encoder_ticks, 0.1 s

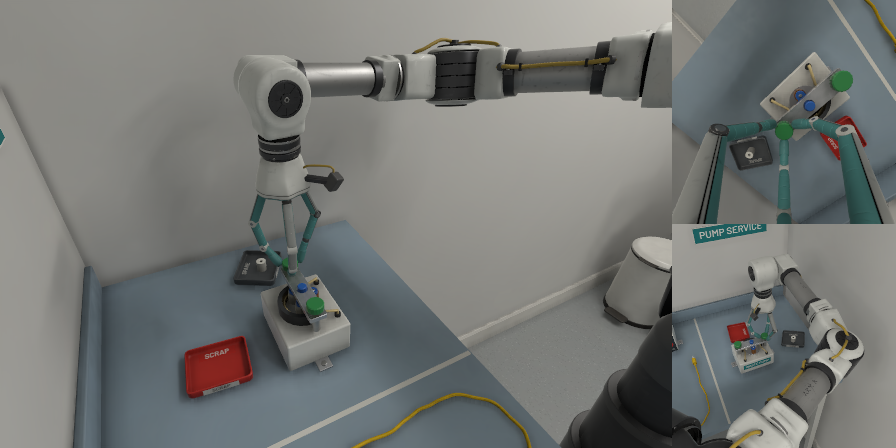R joints 79 15 -77 71 -104 96 166, 582 32 119, 0 0 -100, 38 93 0, 27, tips 0 -20 200, 17 10 200, -17 10 200. Torso joints 443. Base. Camera 296 476 550, 34 -76 -56, -91 -41 0
2947,2219,1173,2853,862,3137,3936,27,0,-20,200,17,10,200,-17,10,200,443,0,0,2048

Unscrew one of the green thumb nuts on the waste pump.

2950,2221,1166,2854,868,3133,3824,10,0,-14,200,13,7,200,-13,7,200,443,0,0,2048
